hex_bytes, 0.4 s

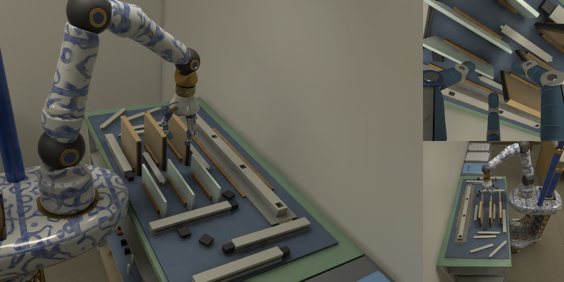R -37 628 1062, -1 100 0, -47 0 88, 60, tips 0 -38 147, 33 19 147, -33 19 147. Base. Camera 818, 5 51 86, 100 -9 0

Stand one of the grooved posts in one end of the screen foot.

8017FC80180080080093380080080080080080080080080072937980A
